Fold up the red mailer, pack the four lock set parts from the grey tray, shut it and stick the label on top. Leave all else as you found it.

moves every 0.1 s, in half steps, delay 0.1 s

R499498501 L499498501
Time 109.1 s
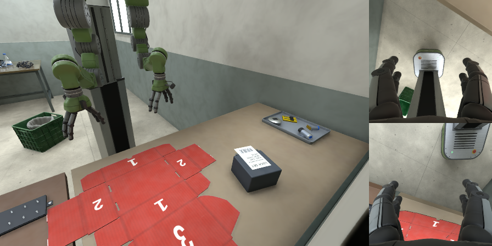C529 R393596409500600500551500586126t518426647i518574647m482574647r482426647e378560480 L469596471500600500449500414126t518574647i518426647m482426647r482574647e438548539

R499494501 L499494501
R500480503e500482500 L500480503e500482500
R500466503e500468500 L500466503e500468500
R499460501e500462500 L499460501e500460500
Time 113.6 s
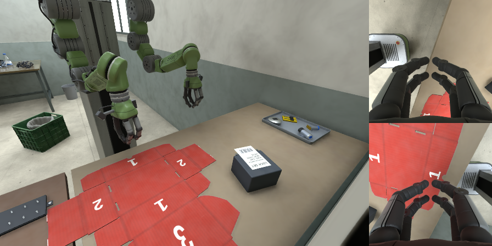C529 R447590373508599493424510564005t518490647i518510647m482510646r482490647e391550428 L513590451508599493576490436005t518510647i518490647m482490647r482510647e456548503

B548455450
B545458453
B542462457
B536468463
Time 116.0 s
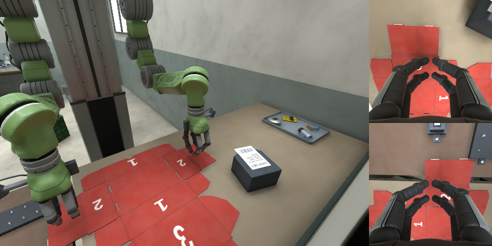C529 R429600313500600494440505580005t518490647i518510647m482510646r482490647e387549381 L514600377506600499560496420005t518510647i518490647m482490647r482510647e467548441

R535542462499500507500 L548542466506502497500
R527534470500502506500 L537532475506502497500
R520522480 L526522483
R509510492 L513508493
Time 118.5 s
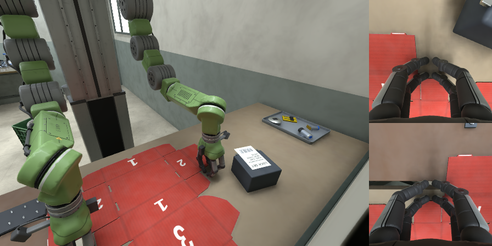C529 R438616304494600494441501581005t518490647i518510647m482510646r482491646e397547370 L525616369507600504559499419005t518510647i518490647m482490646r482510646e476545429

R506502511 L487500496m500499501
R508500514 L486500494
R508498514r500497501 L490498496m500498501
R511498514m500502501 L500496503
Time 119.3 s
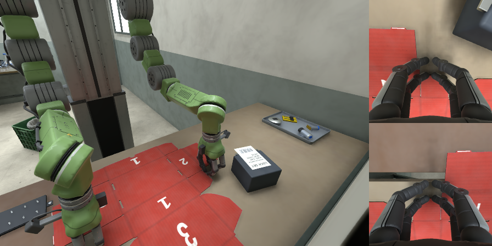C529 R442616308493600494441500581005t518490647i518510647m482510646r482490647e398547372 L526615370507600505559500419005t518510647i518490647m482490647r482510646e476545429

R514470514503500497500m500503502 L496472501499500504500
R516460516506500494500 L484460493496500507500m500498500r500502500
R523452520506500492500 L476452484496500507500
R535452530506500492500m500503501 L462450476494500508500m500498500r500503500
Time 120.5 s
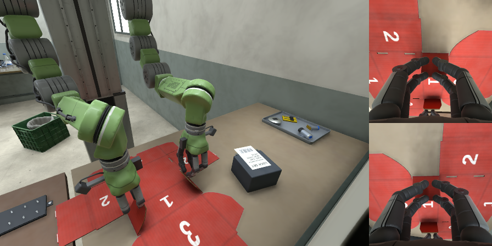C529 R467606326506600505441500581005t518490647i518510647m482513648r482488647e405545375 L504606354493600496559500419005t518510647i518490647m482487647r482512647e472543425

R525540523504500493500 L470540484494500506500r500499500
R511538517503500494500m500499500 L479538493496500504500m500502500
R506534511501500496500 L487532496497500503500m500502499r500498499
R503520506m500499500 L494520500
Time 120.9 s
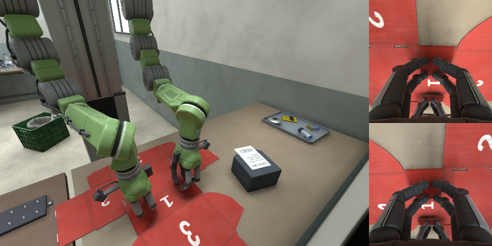C529 R471613329509599507441500581005t518490647i518510647m482513648r482489647e406546376 L500613351490599493559500419005t518511647i518490647m482488648r482512647e471545424

Rm500499500
L500506500499500501500
R499502501m500499500 L500500500
R494484500 L503482503501500499500
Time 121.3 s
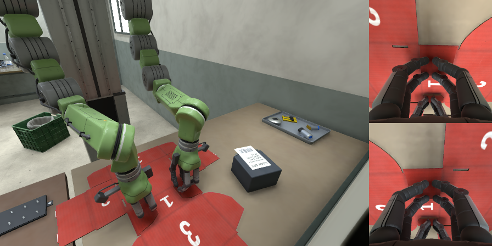C529 R471614330510599507441500581005t518490647i518510647m482512647r482490647e407546375 L499614351489599492559500419005t518510647i518490647m482489647r482511646e471545424

R492458497497500503500m500499500 L506456509503500494500
R487424496496500504500 L507424513503500494500m500500499
R475408503496500507500 L506408525504500493500
R446418520494500508500 L498418555506500492500
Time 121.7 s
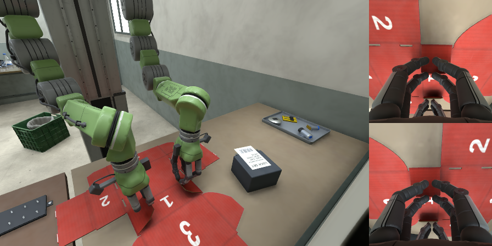C529 R469604328508599506441501581005t518490647i518510647m482511647r482490647e406545376 L501604352492599494559500419005t518510647i518490647m482490647r482511646e470544425

R419444538494500508500 L490444589507500493500
R397472555496500510500 L480472616507500493500
R387492565496500510500 L476490629507500493500
R382506566496500510500 L476504631507500493500
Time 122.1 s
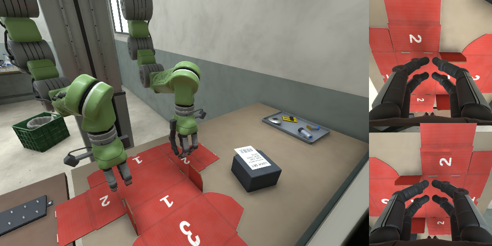C529 R452594337503600501441501581005t518490647i518510647m482511647r482490647e396547385 L499594371498600497559499419005t518510647i518490647m482489646r482511646e465546437

R384514559496500510500 L481514629507500493500
R391532544496500510500 L493534617509500494500
R400552529497500508500 L504552606509500494500
R408562521497500508500 L511560593509500494500
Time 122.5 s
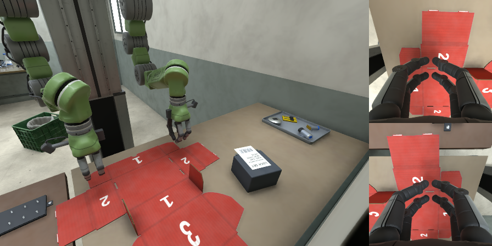C529 R426600348497600497441501581005t518490647i518510647m482511647r482490647e374553403 L496600399503600501559499419005t518510647i518490647m482489646r482511646e452551462

R417558515496500507500 L512558583506500494500
R436544513497500506500 L508544565504500496500
R456528510499500504500 L504530544504500496500
R477514506 L501514521
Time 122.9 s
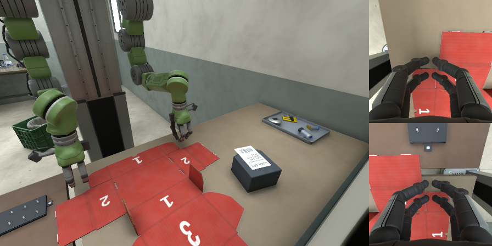C529 R412609350494600495441500581005t518490647i518510647m482511647r482489647e367555412 L498609413506600505559500419005t518510647i518490647m482489646r482511646e446553470

L500504508
R500500500499500501500
hold
hold
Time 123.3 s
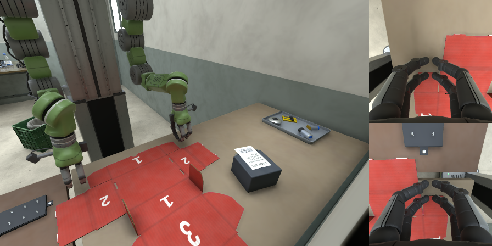C529 R411610350493600495441500581005t518490647i518510647m482511647r482490647e366555412 L498610414507600505559500419005t518510647i518490647m482489646r482511646e446553471

R500512500 L499512501
R500524503 L497526500499498499500
R501528504 L497530500
R501526504 L496524499
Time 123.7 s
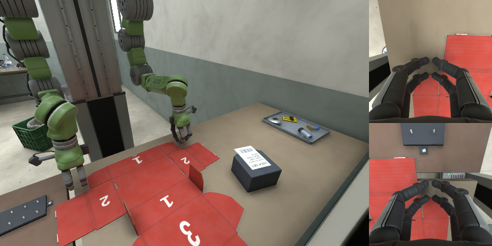C529 R411614350493600495441500581005t518490647i518510647m482511647r482489647e366556412 L498614414507600505559500420005t518510647i518490647m482489646r482511646e446554471

R507516507 L492514494
R511502509 L487504490
R508490509501500499500 L490488493499500501500
R507476507503500497500 L490474496m500500501
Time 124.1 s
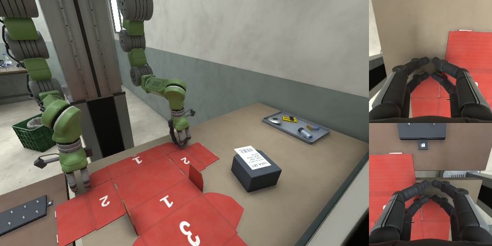C529 R412615351492600494441500581005t518490647i518510647m482510647r482490647e366556412 L497615413508600505559500419005t518510647i518490647m482489646r482510646e446555471

R510464510503500494500 L486464494497500506500
R517456514504500493500r500499500 L480458489496500507500
R528450526506500492500 L468452482493500510500
R542450534509498492500m500501500 L455450472493500510500
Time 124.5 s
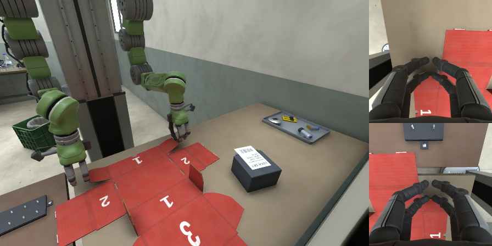C529 R414608352495600495441501581005t518490647i518510647m482510647r482490647e366555412 L495608412506600503559499419005t518510647i518490647m482490646r482511647e446553471

R554464543510500490500r500499500 L442464462494500511500
R561482547510500490500 L436482456496500513500
R565502548510500493500 L435502455496500513500r500499501
R563518547509500494500 L438520455496500510500
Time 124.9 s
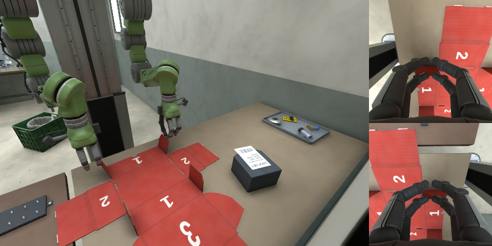C529 R427599362503600500441502581005t518490647i518510647m482510645r482489646e368553409 L482599402498600497559499419005t518510647i518490647m482490646r482511646e448551470

R558538544507500496500m500502502 L442538459497500508500m500499502
R549552538507500496500r500501502 L449552466497500508500m500499502r500499501
R541552530507500493500r500501501 L459550470496500507500m500499501
R528546523504500493500r500501500 L470546479494500506500
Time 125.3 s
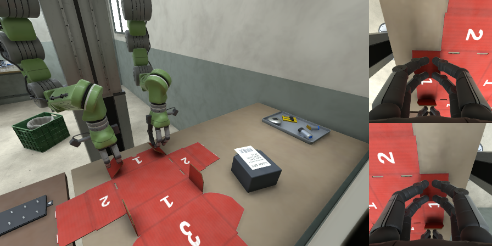C529 R438608369507600506441500581005t518490647i518510647m482512647r482489647e369557408 L472608394493600495559500419005t518510647i518490647m482489648r482510647e448555469

R516542516504500493500m500499500 L480542489494500506500
R507536510 L487536496
R503522506501500496500 L493522501
L497508500m500500499
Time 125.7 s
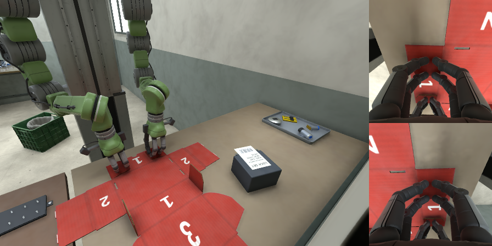C529 R440614372510599508441500581005t518490647i518510647m482510646r482490646e369558408 L469614392490599493559500419005t518510647i518490647m482490647r482510647e448557469

L499506501499500501500m500499500r500501500
R500502500 L500502500500500500500
R496482499499500501500r500499500 L503482503501500499500
R493456496497500503500 L506456506503500497500
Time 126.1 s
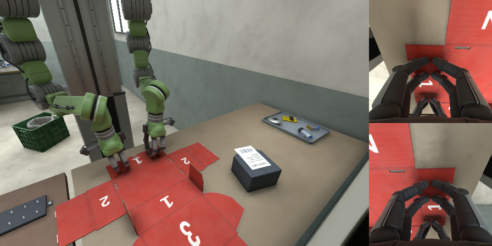C529 R440613371510599507441500581005t518490647i518510647m482510647r482490646e369558408 L469613392490599492559500420005t518510647i518490647m482490647r482510647e448557469

R487424493496500507500 L511424511503500494500
R480408486494500508500 L520408517506500492500
R461420460494500508500 L549420527509500492500
R439446433493500510500 L583444536509500492500
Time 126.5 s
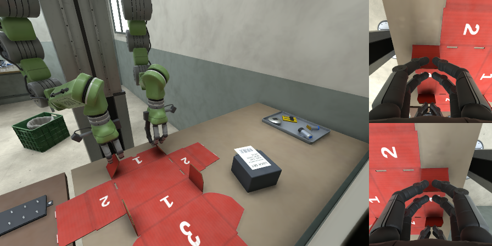C529 R437599369507600504441501581005t518490647i518511647m482511647r482489646e370555407 L473599395494600495559499420005t518510647i518490647m482489647r482511647e448553469

R425474411493500513500 L609474541509500489500
R423496399493500513500 L620496541510500487500
R431516397491500511500 L620516533510500487500
R444530398491500511500 L616528523509500489500
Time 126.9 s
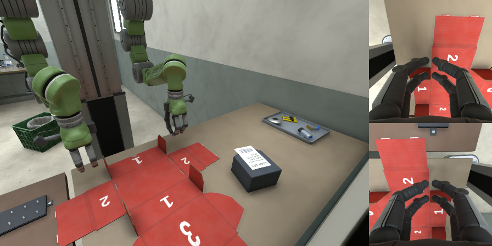C529 R422594350500600500441500581005t518490647i518511647m482511647r482489646e372551406 L495594403501600500559500420005t518510647i518490647m482489647r482511647e450549465

R452538398491500511500 L612538513509500489500
R458542398491500511500 L607544509509500489500
R459542402491500511500 L603544507506500489500
R463540412490500510500 L595540507506500489500
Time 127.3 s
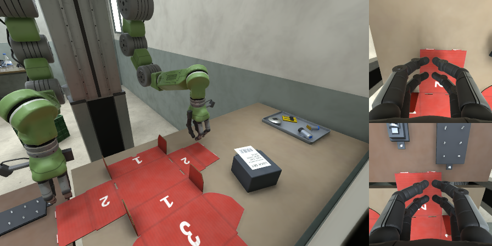C529 R412603328492600495441499581005t518490647i518511647m482511647r482489646e377552397 L519603406507600506559501420005t518510647i518490647m482489647r482511647e459550457

R471530433 L575530507504500490500
R480520455493498504500 L549518504
R487508479 L524508504501500496500
R494502494499500501500
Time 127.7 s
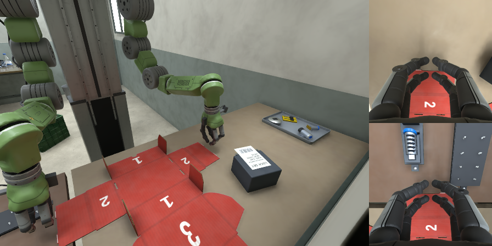C529 R407609315488599491441500580005t518490647i518511647m482511647r482489646e380553389 L533609407512599509560500420005t518510647i518490647m482489647r482511647e467551451

hold
hold
R500514500 L500514500
R500528500 L499528499
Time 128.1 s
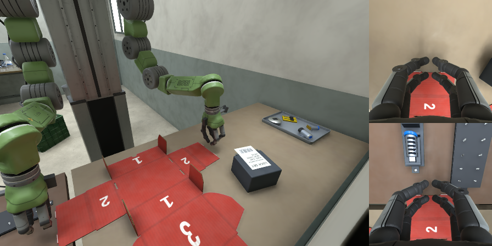C529 R407609315488599491441500581005t518490647i518511647m482511647r482489646e380553389 L533609407512599509560500420005t518510647i518490647m482489647r482511647e467551452

R500534503 L499534499
R501530501 L499530499499500499500
R506518506 L492518497
R510502510 L486502494
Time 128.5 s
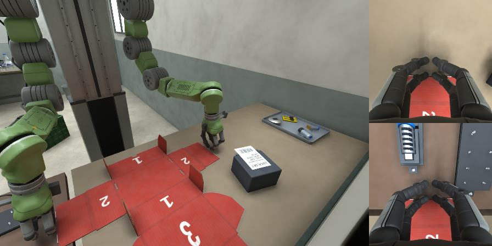C529 R408616315487599491441500581005t518490647i518511647m482510647r482489646e380554389 L533616406513599509560500420005t518510647i518490647m482489647r482511647e467553451

R508490511 L487488496
R507476507m500501500 L493476496499500501500
R508464509500500497500 L487466493
R513456513501500496500 L483458489499500504500m500501500
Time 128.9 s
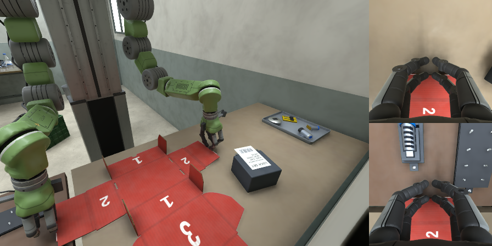C529 R409611316487599490441501581005t518490647i518511647m482510647r482489646e380554390 L531611405513599509559499420005t518510647i518490647m482489647r482511647e466552452

R524452521504500496500 L472452483497500506500
R534450528506500494500e506494497 L462450476e496480496
R545460537r500500501 L451458467496500507500
R551474540507500496500 L445474464
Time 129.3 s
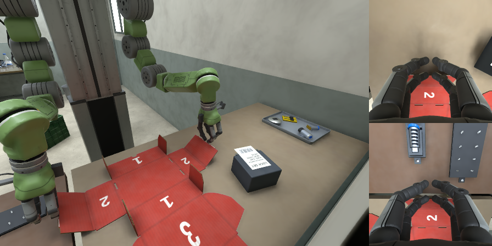C529 R413601319490599491441501581005t518490647i518511647m482510646r482489646e381552390 L527601402513599508559499419005t518510647i518490647m482489647r482511647e465550451

R549490538m500501501 L449490466499500507500
R541504533506500497500 L458504472
R524512521 L473512482500498506500r500499500
R510514513 L487514493
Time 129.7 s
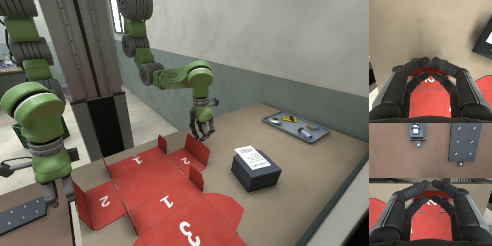C529 R422596325493599493441502581005t518490647i518511647m482510646r482490646e383551390 L518596396510599505559499419005t518510647i518490647m482489646r482511646e464547450

R506504509 L493504496
R507492510 L490490496
R510476510 L487474493m500499501r500500501
R510462510 L487462493
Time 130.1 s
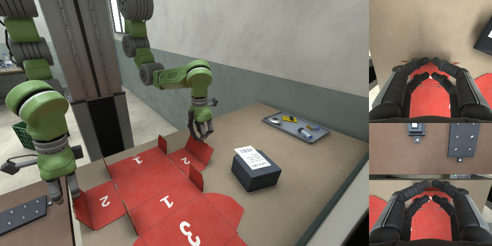C529 R424594326492599494441500581005t518490647i518511647m482511647r482489647e383550390 L517594394508599506560500420005t518510647i518490647m482490647r482510646e463547449

R507462513 L486462497
R504472510 L487470499
R503484506
hold
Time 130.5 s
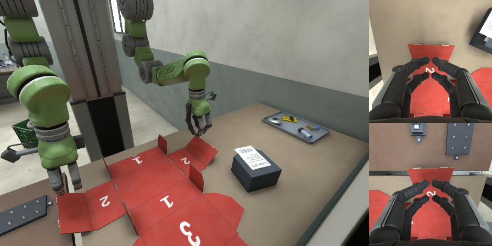C529 R425589328492599493441501581005t518490647i518511647m482511647r482489647e384548390 L515588393509599506560500420005t518510647i518490647m482490647r482510647e463544449

L500500500
hold
R500498503500502500500t500497500i500502500m500502500r500498500 L496498499t500502500i500498500m500497500r500503500
R500498511499512499500t500492500i500508500m500507500r500492500 L479498487t500508500i500492500m500492500r500508500
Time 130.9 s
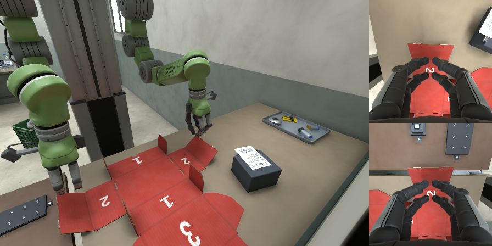C529 R426589328492599494441500581005t518490647i518511647m482511647r482489647e384547390 L515588393508599506560500420005t518510647i518490647m482490647r482510647e463544449

R501500521497524497500t500489500i500511500m500511500r500489500 L459498470499500501500t500513500i500487500m500487500r500513500
R504502533499542496500 L437498450496502504500t500517500i500483500m500483500r500517500
R507502544499558493500e490502521 L424498438496502504500t500518500i500481500m500481500r500519500
R511502551499570493500e487502524 L417498433496500504500t500518500i500481500m500481500r500519500
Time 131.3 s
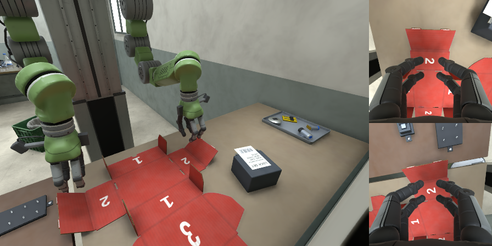C529 R426589333493600494461502592026t518479647i518520647m482521647r482480647e383548392 L505588385507600505559500419034t518526647i518476647m482476647r482524647e462544447

R513502555499576493500e487504524 L414498433496500504500t500514500i500484500m500484500r500516500
R513502558500578492500e483504525 L415498432496500507500
R513500558500578492500e482498527 L417496433496500507500
R511502557501576493500e483498523 L418502435494500506500
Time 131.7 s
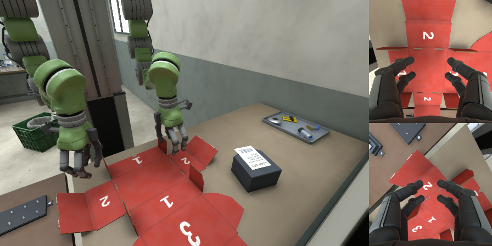C529 R430589346496600496521504598027t518478647i518522647m482522647r482478647e379549399 L485588369503600503559500419069t518542647i518458647m482458647r482542647e459544438

R511504557503576494500e484502521 L421512438494500506500e492504477
R513504555503576494500 L439528453
R511506551503572494500e483504517 L460544469497500503500
R508510540501556496500 L480558483
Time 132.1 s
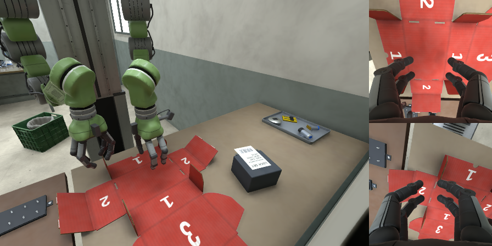C529 R432590357499600499569501573027t518478647i518522647m482522647r482478647e375550403 L472594358501600501559500419069t518543647i518457647m482457647r482543647e456545432

R506518528503538497500 L493564496
R504526516501520499500 L499566501
R503534508 L501564501
R500538506 L501558501
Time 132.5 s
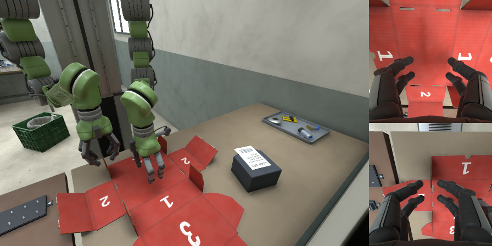C529 R433595361500600500581500559027t518478647i518522647m482522647r482478647e373552405 L471606357501600500559500419069t518543647i518457647m482457647r482543647e456549432

R500540503 L501552504
R499538501 L501538504
R499530501 L501524504
R499518501 L500518503
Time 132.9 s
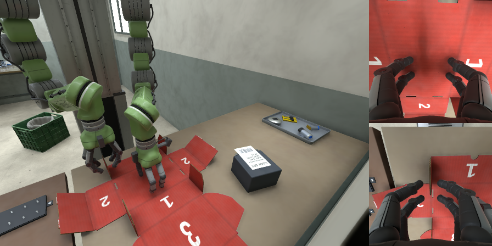C529 R433603361500600500580500559027t518478647i518522647m482522647r482478647e372556405 L471616357500600500559500419069t518543647i518457647m482457647r482543647e456551433

L500520503
L500526506i500501500m500501500
L499532507
L499534507i500502501m500502501
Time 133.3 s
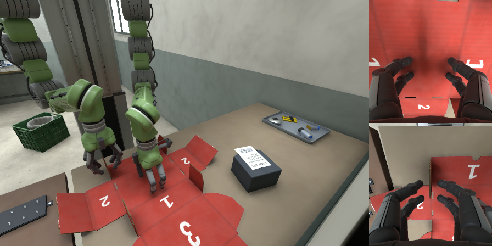C529 R433604361500600500580500559027t518478647i518522647m482522647r482478647e372556406 L472616357500600499559500419071t518543647i518455646m482455646r482542646e456551432

Lm500503501
Li500503502
Li500504502m500504502
hold
Lt500501499
R501502496 Li500505502m500505502r500502501
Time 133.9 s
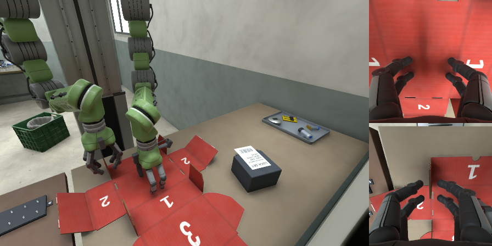C529 R433604362500600499580500559027t518478647i518522647m482522647r482478647e372556406 L472616356500600500559500419071t518543647i518455646m482455646r482542646e456551431

R501502493
hold
Lt500500501i500505502m500505502
Li500506502
Lm500506501
Rt500505500i500494500m500494500r500507500 Lm500506501
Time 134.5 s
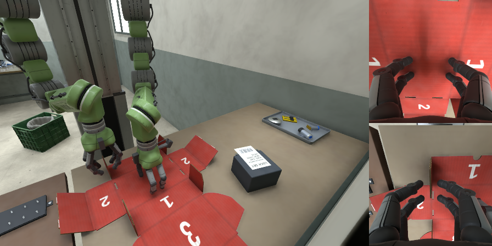C529 R433604361500600499580500559027t518478647i518522647m482522647r482478647e372556406 L472616357499600500559501419072t518544647i518456647m482456647r482543646e457551431

hold
Rt500505500m500494500
Rt500505500i500494500m500494500r500507499 Lm500506501
Rt500505500i500494500m500494500r500507500 Li500506502
